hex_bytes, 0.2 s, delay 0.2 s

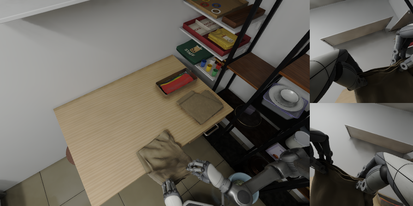R 183 829 179, -70 62 37, -37 -75 55, 0, tips 17 39 135, 26 54 136, 6 55 136, -11 52 132. L 88 828 119, -10 62 78, 38 75 -55, 0, tips 17 -40 135, 18 -56 136, 7 -55 137, -12 -52 132. Base. Camera 1087, 1 83 56, 100 -2 0

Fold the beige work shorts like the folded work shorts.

7F184783D83E7FA80CFFF8008008008008008008008008008008008007E47C183B7C27F07DEFFF800800800800800800800800800800800800800800800
